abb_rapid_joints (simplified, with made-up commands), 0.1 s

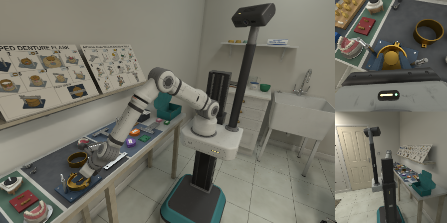R joints 22 54 88 -87 30 -59, 682 -375 57, 29 -65 -70, -92 -40 0, 43. Torso joints 527. Base. Camera 983 240 645, -80 -44 -40, -50 86 4
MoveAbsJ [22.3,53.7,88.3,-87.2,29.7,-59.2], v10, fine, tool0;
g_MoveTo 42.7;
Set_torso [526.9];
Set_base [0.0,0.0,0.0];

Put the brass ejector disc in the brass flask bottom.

MoveAbsJ [22.5,55.1,87.8,-89.1,29.5,-57.3], v80, fine, tool0;
g_MoveTo 32.7;
